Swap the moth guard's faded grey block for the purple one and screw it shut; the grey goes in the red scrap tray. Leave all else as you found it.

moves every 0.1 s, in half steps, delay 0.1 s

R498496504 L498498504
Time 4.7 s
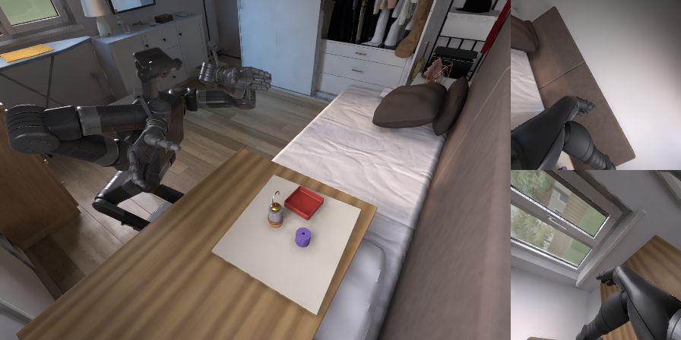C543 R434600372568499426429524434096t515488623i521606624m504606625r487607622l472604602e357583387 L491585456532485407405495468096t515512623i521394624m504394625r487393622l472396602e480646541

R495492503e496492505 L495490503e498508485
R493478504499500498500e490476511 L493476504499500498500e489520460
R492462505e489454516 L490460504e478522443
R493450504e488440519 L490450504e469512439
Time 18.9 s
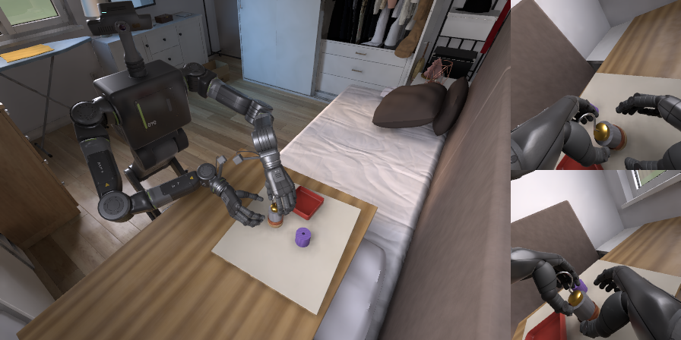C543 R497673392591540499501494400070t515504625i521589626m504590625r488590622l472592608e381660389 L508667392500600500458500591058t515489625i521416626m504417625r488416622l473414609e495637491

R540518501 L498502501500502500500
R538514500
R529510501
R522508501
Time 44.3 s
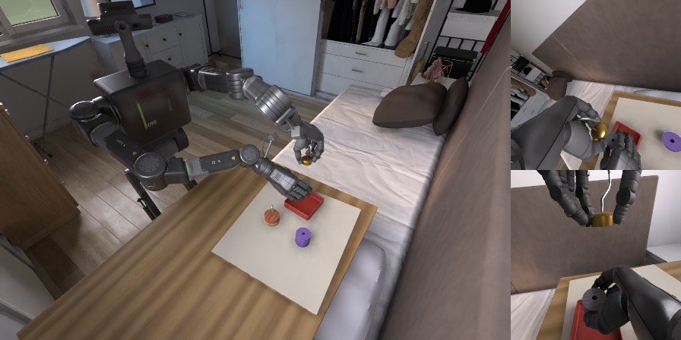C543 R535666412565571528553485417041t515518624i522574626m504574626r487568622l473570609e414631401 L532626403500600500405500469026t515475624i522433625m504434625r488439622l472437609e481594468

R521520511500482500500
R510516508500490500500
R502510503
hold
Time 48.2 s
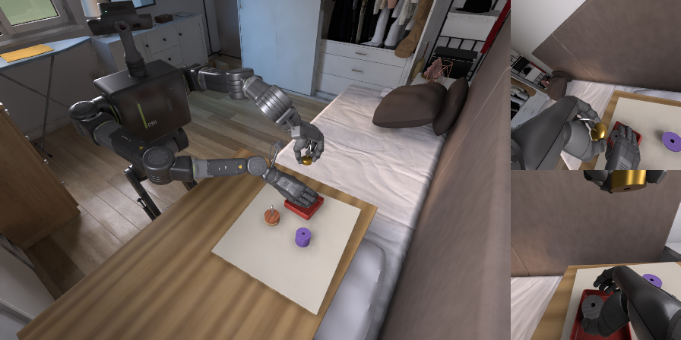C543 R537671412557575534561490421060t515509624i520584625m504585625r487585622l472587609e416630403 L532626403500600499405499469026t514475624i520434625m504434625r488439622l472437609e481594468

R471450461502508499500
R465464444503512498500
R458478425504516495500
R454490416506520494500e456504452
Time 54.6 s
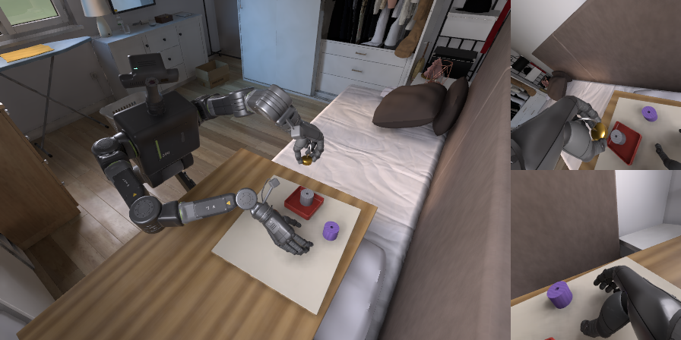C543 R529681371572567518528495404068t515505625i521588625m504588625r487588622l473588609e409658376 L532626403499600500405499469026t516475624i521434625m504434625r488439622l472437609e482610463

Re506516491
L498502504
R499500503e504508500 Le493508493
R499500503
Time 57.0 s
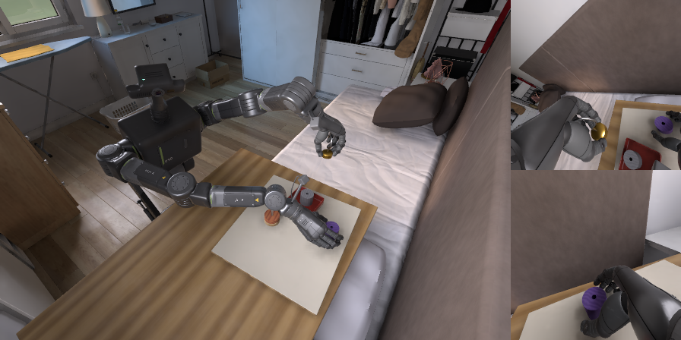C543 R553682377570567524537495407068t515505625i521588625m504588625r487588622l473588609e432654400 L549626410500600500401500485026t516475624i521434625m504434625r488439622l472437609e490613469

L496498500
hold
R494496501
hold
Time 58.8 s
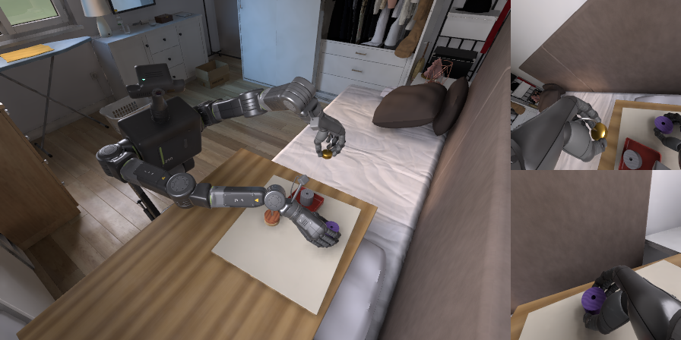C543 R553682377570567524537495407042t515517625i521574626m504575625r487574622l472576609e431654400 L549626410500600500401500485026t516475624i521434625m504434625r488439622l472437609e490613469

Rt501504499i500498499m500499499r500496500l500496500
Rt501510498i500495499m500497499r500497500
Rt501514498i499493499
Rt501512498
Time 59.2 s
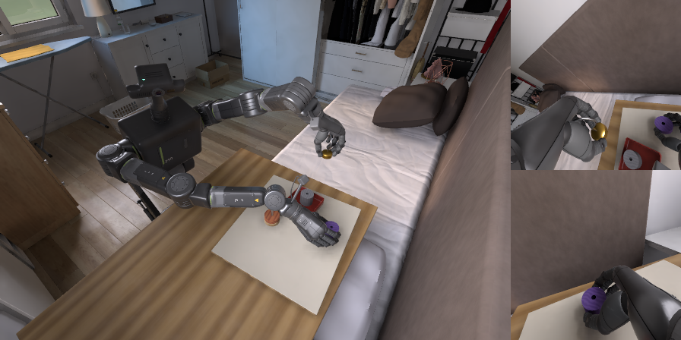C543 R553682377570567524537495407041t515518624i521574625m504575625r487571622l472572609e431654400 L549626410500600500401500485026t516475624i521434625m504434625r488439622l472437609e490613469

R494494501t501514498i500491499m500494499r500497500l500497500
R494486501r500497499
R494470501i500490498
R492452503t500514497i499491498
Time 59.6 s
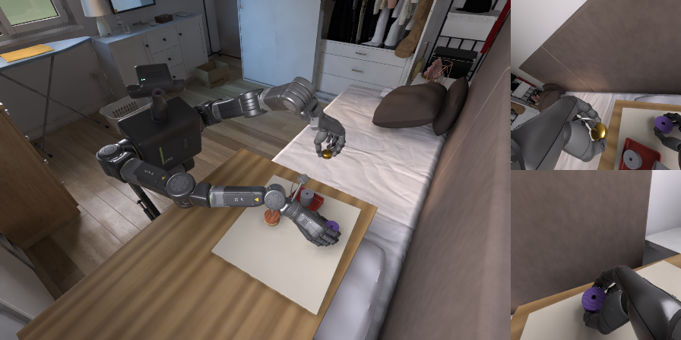C543 R553680377570567524537495407040t515518624i521573625m504574625r487569621l472570609e431653399 L549626410500600500401500485026t516475624i521434625m504434625r488439622l472437609e490613469

R484432505500502500500e494464487
R476418508e484452475
R466410510500504500500e478448464
R458406512501506502500
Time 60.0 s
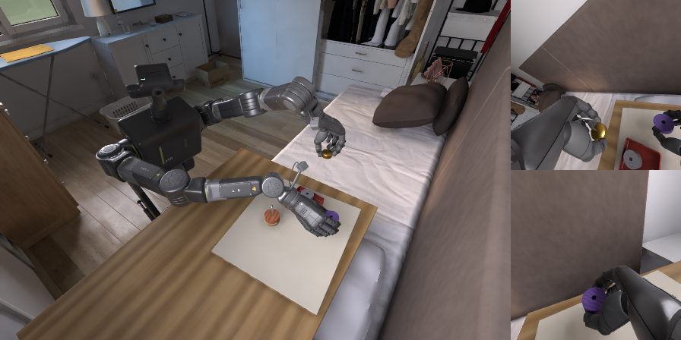C543 R551667378570567523536494407040t515518624i521573625m504574625r487569621l472570609e429647396 L549626410500600500401500485026t516475624i521434625m504434625r488439622l472437609e490613469

R448410519499506503500 L496498500
R437426523499506503500
R420448527500506500500
R406468531500506500500
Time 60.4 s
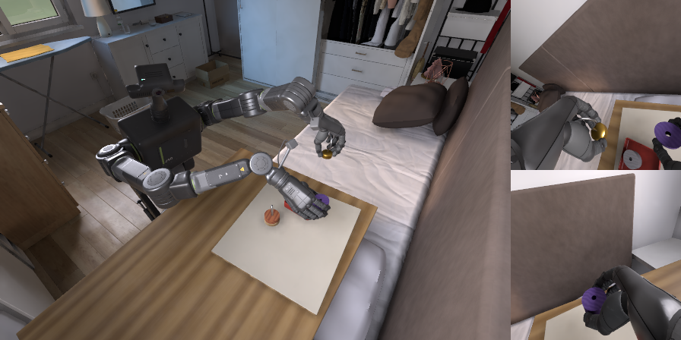C543 R538650382571568519531494405040t515518624i521573625m504574625r487569621l472570609e419636384 L549626410500600500401500485026t516475624i521434625m504434625r488439622l472437609e490613469

R398488533501506502500
R395498535501506502500 Lt501483496m500504499
R399508535501506502500
R404520535501504502500e449506461
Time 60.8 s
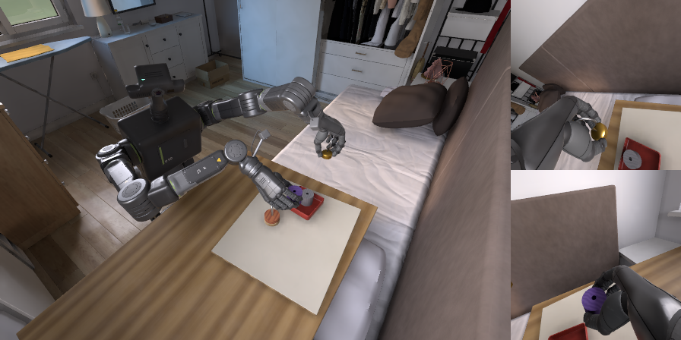C543 R517649389572568516526495404040t515518624i521573625m504574625r487569621l472570609e407636372 L548626410500600500401500485026t515475624i521434625m504434625r488439622l472437609e490613469

R421528528499504503500e460508471
R442532520e474512481
R466530514501502502500
R485524507
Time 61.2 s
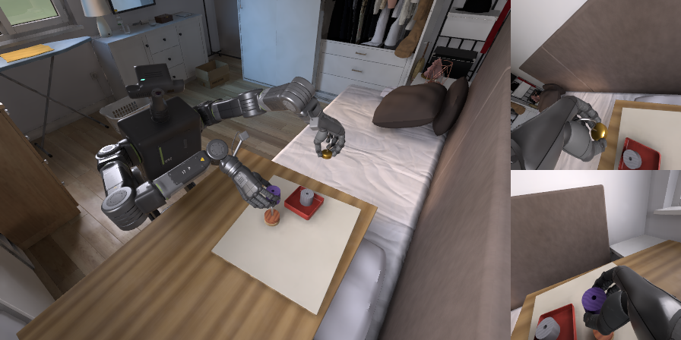C543 R504655393572569514524495403040t515518624i521573625m504574625r487569621l472570609e400638368 L548626410500600500401500485026t515475624i521434625m504434625r488439622l472437609e490613469

R495514503
Rt499515498i500492499r501500500
hold
hold
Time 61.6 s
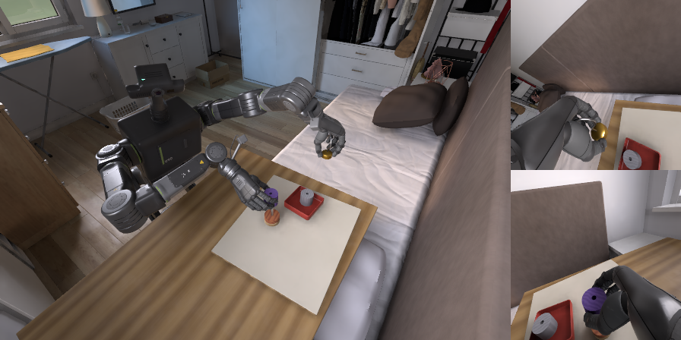C543 R504657393571569514524495403040t514518624i521573625m504574625r488569621l472570609e400639367 L548626409500600500401500485026t515475624i521434625m504434625r488439622l472437609e490613469

hold
hold
R501498502
hold
R501498502
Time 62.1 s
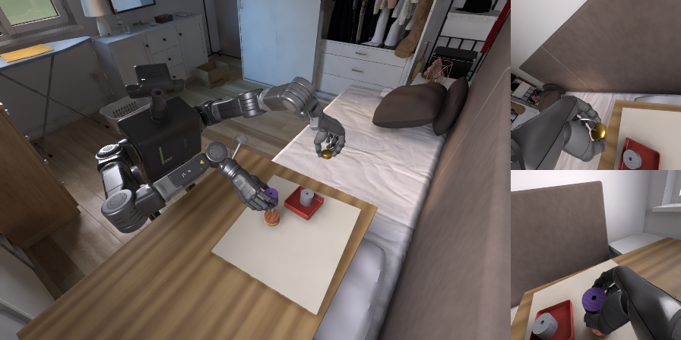C543 R504657393571569514524495403040t514518624i521573626m504574625r488570621l472570609e400639368 L548626410500600500401500485026t515475624i521434625m504434625r488439622l472437609e490613469

hold
Rt502515497
hold
R498500501
R500502500
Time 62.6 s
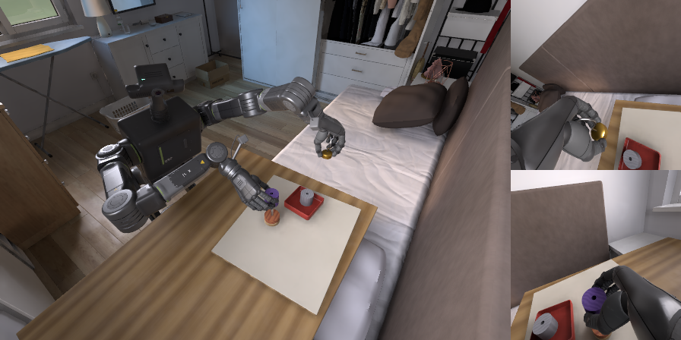C543 R505657393571569514524495403040t515518624i521573626m504574625r488570621l472570609e400639368 L548626410500600500401500485026t515475624i521434625m504434625r488439622l472437609e490613469

R502506499501500502500
R502506499
R500508500
R500508500
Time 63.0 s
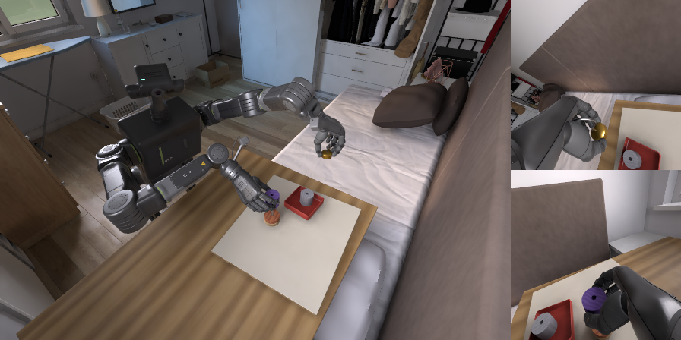C543 R505659393571569514524496403040t515518624i521573626m504574625r488570621l472570609e401640368 L548626410500600500401500485026t515475624i521434625m504434625r488439622l472437609e490613469

R498510501
R498510501
R498508501
R498504501
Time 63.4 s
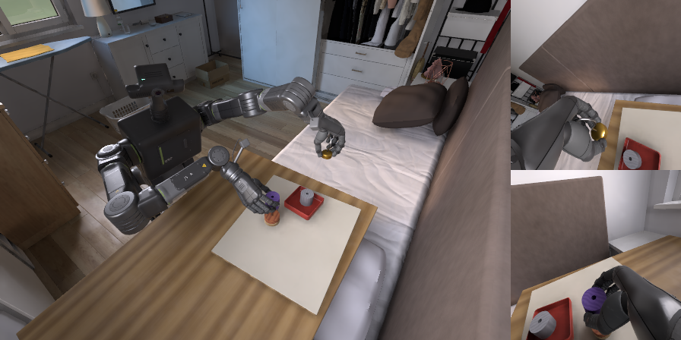C543 R505661393571569514524496403040t515518624i521573626m504574625r488570621l472570609e401642367 L548626410500600500401500485026t515475624i521434625m504434625r488439622l472437609e490613469

hold
hold
hold
R498504501
R498512501r499500500
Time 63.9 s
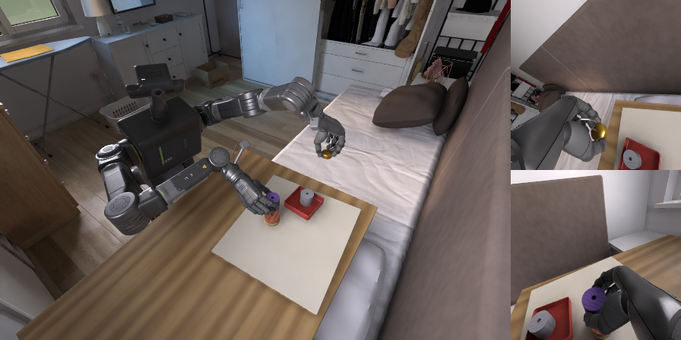C543 R505662393571569514524496403040t515518624i521573626m504574625r488570621l472570609e401642367 L548626410500600500401500485026t515475624i521434625m504434625r488439622l472437609e490613469

R498524501e499510498
R498530501
R498534501
R497534502
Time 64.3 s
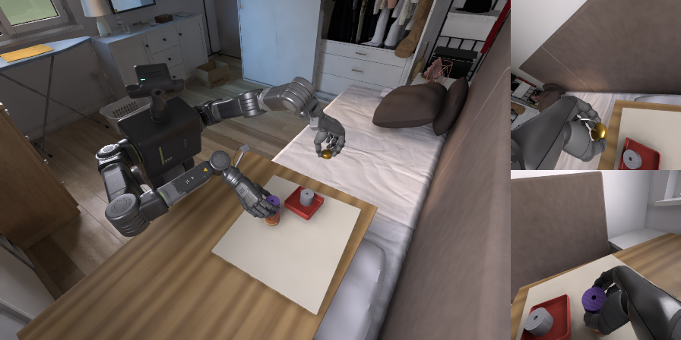C543 R505667393571569514524496403040t515518624i521573626m504574625r487570621l472570609e401645367 L548626410500600500401500485026t515475624i521434625m504434625r488439622l472437609e490613469

R498530501
R498520501
R498512501
R498508501m501494498r501498500
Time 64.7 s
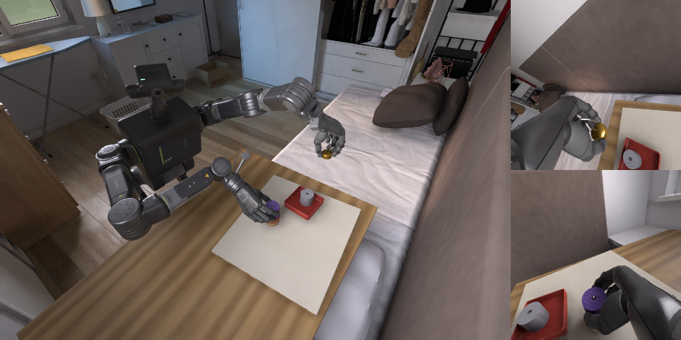C543 R505673393571569514524496403040t515518624i521573626m504574625r487570621l472570609e401648367 L548626409500600500401500485026t515475624i521434625m504434625r488439622l472437609e490613469

hold
hold
hold
Rt500507499i500496499m500497499r500499500 L488502500500502500500
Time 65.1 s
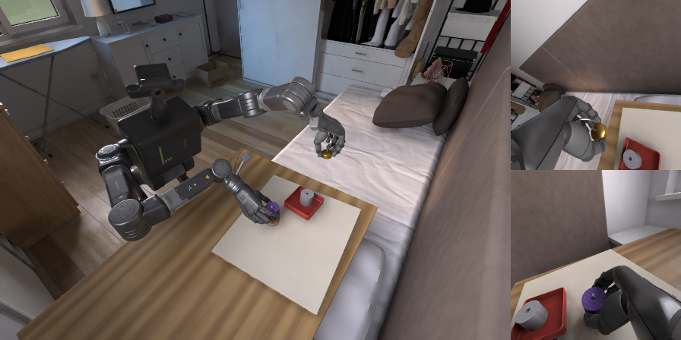C543 R505674393571569514524496403040t515518624i521573626m504574625r488569622l472570609e401649367 L548626410500600500401500485026t515475624i521434625m504434625r488439622l472437609e490613469

Rt499500500i499500500m499500500r499500500 L476508496500504500500
R497500502501502497500t500499500i500501500m500501500r500501500l500501500 L460518489500506500500
R497502502500506493500t500499500i500502500m500502500r500502500l500502500 L445524485501508502500t503482495
R495506503500510486500t500499500i500502500m500503500r500503500l500503500 L432530479501512502500
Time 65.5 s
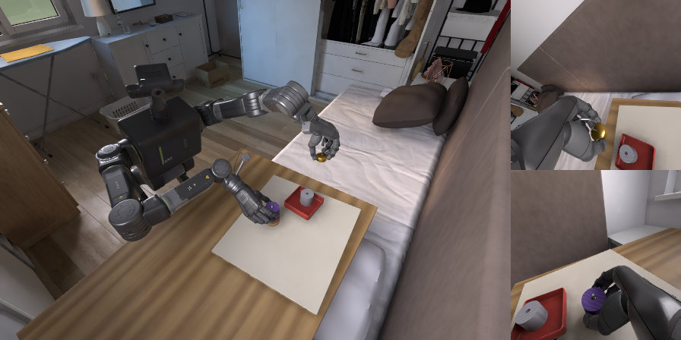C543 R505675393572568513522495402044t515516624i521574626m504576625r487570622l472570609e401650367 L541630407500600500401500489026t515475624i521434625m504434625r488439622l472437609e495616473

R495510503501514478500t500498500i500503500m500503500r500503500l500504500e504522502 L425532474500512500500e516514511
R494512506502518473500t500493500i500509500m500508500r500513500l500513500e508532505 L422536473500512500500e509502511
R494512506501520471500t500488500i500514500m500513500r500515500l500518499e512552511 L419536473500514500500e501492506
R494512506501520471500t500491500m500510500r500514500l500515499e511568514 L420536475499514503500e497490502
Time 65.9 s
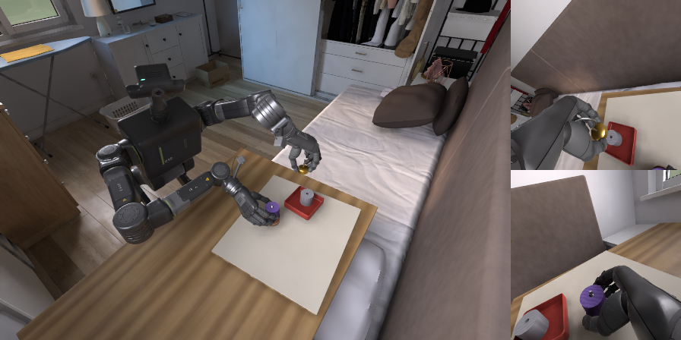C543 R505677393584554504509493401060t515509625i521584626m504584625r487582622l472584610e402657368 L526637401501600500400501498026t516475624i521434625m504434625r488439622l472437609e497617475

R496510505500518474500m500505500e511570517 L423536475499514503500e492486498
R496508505502514480500i500501500e508558516 L431540477501512502500t501483495e492490495
R498504504501508487500e503540512 L441544481500512500500e497502492
R498500501500504493500 L453548485500514500500
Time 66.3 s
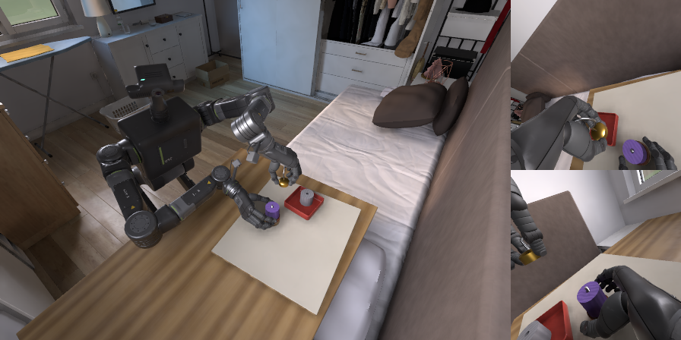C543 R505678394591542496498494400070t515504624i521589626m504589625r487589622l472592608e403668371 L512646396501600500400500507026t516475624i521434625m504434625r488439622l472437609e496615475

L462552488501514502500
L471552492499514503500
L478548495498512501500
L486540497500512500500
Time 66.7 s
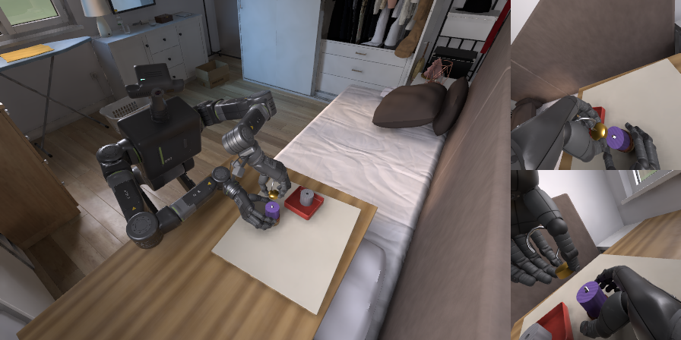C543 R505679394591541495498494400070t515504624i521589626m504589625r487589622l472592608e403669371 L506657394500600500401500516026t516475624i521434625m504434625r488439622l472437609e499620475

L490530499500510500500
L496520500500508500500
L498512501500506500500
hold
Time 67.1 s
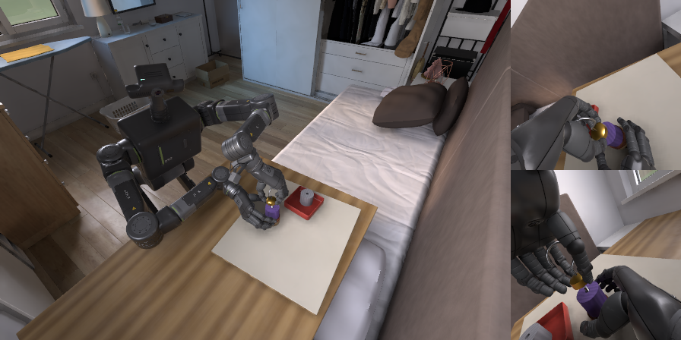C543 R505678394591541495498494400070t515504624i521589626m504589625r487589622l472592608e403669371 L505662394500600500403500523026t516475624i521434625m504434625r488439622l472437609e501623476

hold
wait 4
L501496502
hold
hold
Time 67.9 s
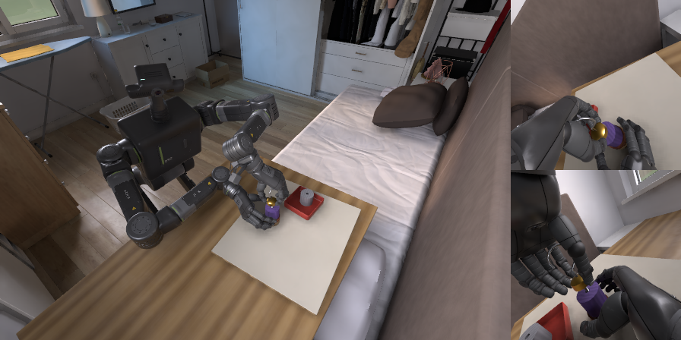C543 R505678394591541495498494400070t515504624i521589626m504589625r487589622l472592608e403669371 L505663394500600501403500523026t516475624i521434625m504434625r488439622l472437609e501623476

hold
L500500500
L500502500
L499504498
L499502498497500499500
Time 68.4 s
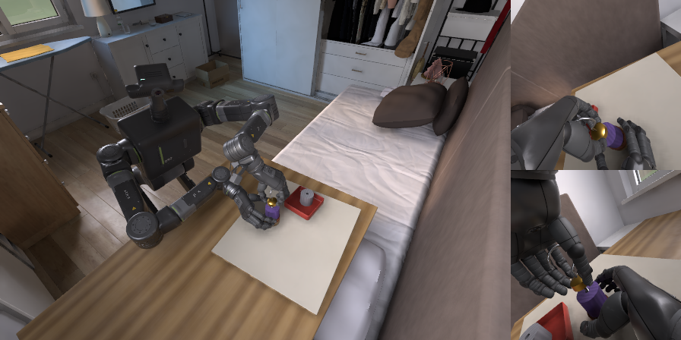C543 R505678394591541495498494400070t515504624i521589626m504589625r487589622l472592608e403669371 L505663393500600501403500523026t516475624i521434625m504434625r488439622l472437609e501624476

L500504500t500483496m500505498
L499504503e500498500
L498508501
L498508501
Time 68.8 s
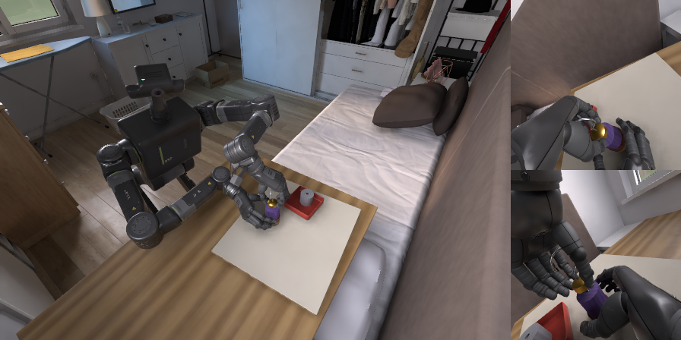C543 R505679394591541495498494400070t515504624i521589626m504589625r487589622l472592608e403669371 L506665393500600499403500523026t514475624i521434625m504434625r488439622l472437609e501624476

L498510501
L499506503
L498502501
hold
